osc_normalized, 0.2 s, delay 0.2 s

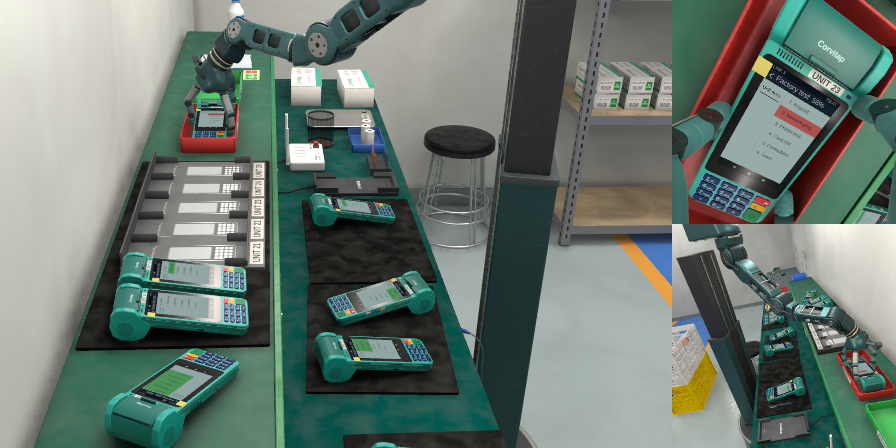R 619 -291 223, 7 -21 -98, -97 -26 -1, 113, tips 0 -59 156, 61 35 152, -56 32 152. Base. Camera 22 1591 906, 14 -89 -44, -99 -16 3

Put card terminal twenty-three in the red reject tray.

[0.000, 0.000, 0.000, 0.000, 0.000, 0.000, -0.57, 0.000, -0.058, 0.000, 0.023, 0.013, 0.000, 0.000, 0.000, 0.000, 0.000, 0.000, 0.000]
